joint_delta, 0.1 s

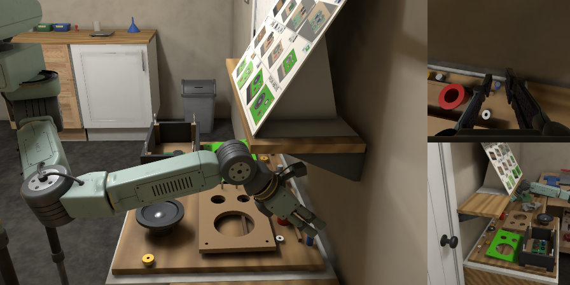R joints 70 82 -77 80 -99 55 -4, 910 -282 86, 71 13 -69, 18 -98 1, 26. Torso joints 618. Base. Camera 680 -913 590, 2 90 -44, 100 -2 0

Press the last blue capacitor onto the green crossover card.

R489508494486507519500500 B500500500
